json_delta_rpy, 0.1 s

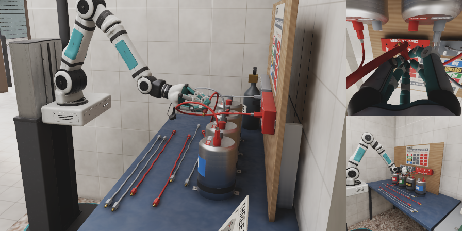R 708 -138 298, 96 -17 -21, 27 57 78, 10, tips 0 -9 150, 27 -8 146, 15 15 147, 0 9 150, 0 0 147. Base. Camera 867 -1380 635, -21 93 -29, 97 23 0

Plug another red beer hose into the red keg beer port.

{"arm": {"position": {"x": 12.8, "y": 0.7, "z": -2.1}, "rotation": {"roll": 4.6, "pitch": -3.2, "yaw": 1.4}, "grip": 0.22}}
